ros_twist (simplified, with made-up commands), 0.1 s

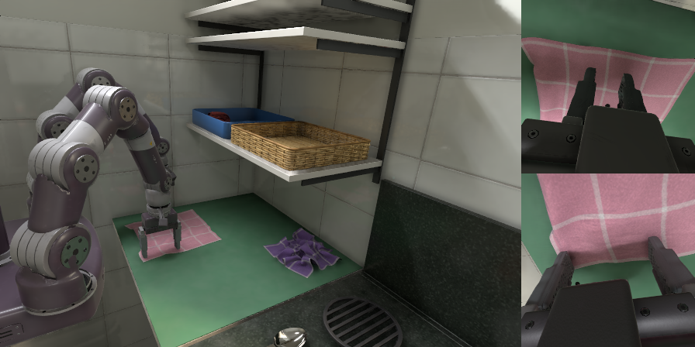R 320 24 858, 0 0 -100, 100 3 0, 91. L 383 246 906, -1 0 -100, 100 2 -1, 30. Base. Camera 100 -836 1415, 53 79 -33, 84 -54 6

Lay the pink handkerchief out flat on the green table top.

right_twist: {linear: {x: 0.150, y: -0.014, z: 0.104}, angular: {x: 0.00, y: 0.00, z: 0.00}}
right_gripper: {position: 0.066}
left_twist: {linear: {x: 0.000, y: 0.000, z: 0.000}, angular: {x: 0.00, y: 0.00, z: 0.00}}
left_gripper: {position: 0.030}
cmd_vel: {linear: {x: 0.000, y: 0.000}, angular: {z: 0.00}}
